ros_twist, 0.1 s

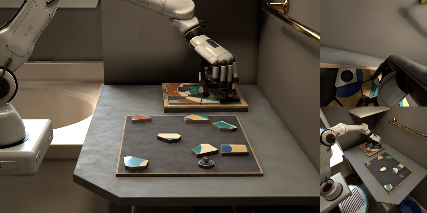R 741 189 51, 0 0 -100, 82 -58 0, 43, tips 21 22 177, 21 110 178, 9 62 105, -14 58 93, -30 56 84. Base. Camera 520 -1418 535, 2 95 -32, 100 -2 0

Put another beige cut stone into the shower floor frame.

twist: {linear: {x: -0.061, y: -0.123, z: 0.064}, angular: {x: 0.08, y: -0.08, z: -0.70}}
gripper: {position: 0.043}
thumb: {thumb_x: 0.000, thumb_y: 0.000, thumb_z: 0.000}
index: {index_x: 0.000, index_y: 0.000, index_z: 0.000}
middle: {middle_x: 0.000, middle_y: 0.000, middle_z: 0.000}
ring: {ring_x: 0.000, ring_y: 0.000, ring_z: 0.000}
little: {little_x: 0.000, little_y: 0.000, little_z: 0.000}
cmd_vel: {linear: {x: 0.000, y: 0.000}, angular: {z: 0.00}}
